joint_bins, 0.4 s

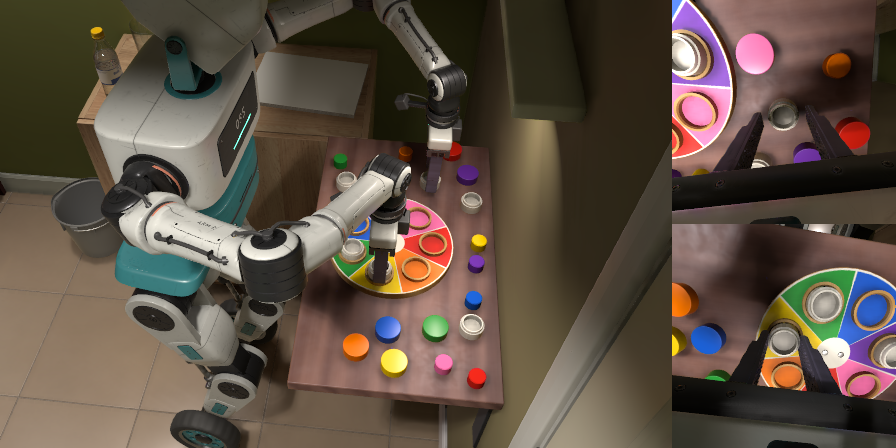R joints 110 26 -110 101 -74 76 -116, 440 -90 45, 0 0 -100, -11 99 0, 45. L joints 107 36 -113 90 104 -78 57, 505 197 30, -1 0 -100, -12 99 0, 64. Torso joints 357. Base. Camera 527 -854 1094, -14 62 -77, 97 22 0

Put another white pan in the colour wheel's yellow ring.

127 128 127 128 127 127 128 73 129 127 122 128 129 133 127 127 129 128 128 128
